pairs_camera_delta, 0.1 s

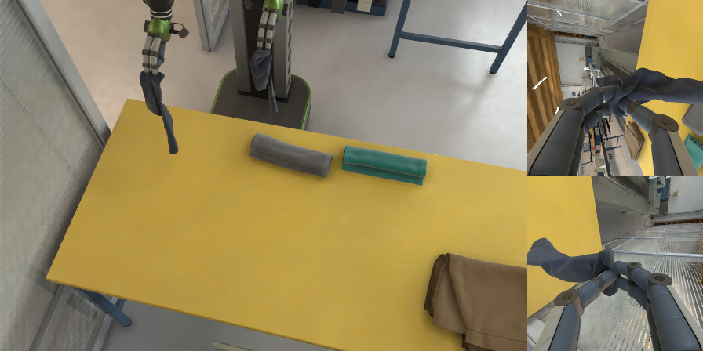R -312 -298 1418, -19 98 2, -14 -1 -99, 0, tips 0 -7 145, 12 6 147, -12 6 147. L 3 -370 1432, -21 96 -16, 10 19 98, 0, tips 0 10 145, 12 -5 147, -12 -5 147. Base. Camera 2328, -3 -47 -88

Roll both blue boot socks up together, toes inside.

R: position x=+0 y=+0 z=+0 thumb thumb_x=+0 thumb_y=+16 thumb_z=-8 index index_x=+0 index_y=-14 index_z=-7 middle middle_x=+0 middle_y=-12 middle_z=-5 | L: position x=+0 y=+0 z=+0 thumb thumb_x=+0 thumb_y=-17 thumb_z=-8 index index_x=+0 index_y=+13 index_z=-7 middle middle_x=+0 middle_y=+14 middle_z=-6 | base forward=+0 left=+0 turn_left=+0.0
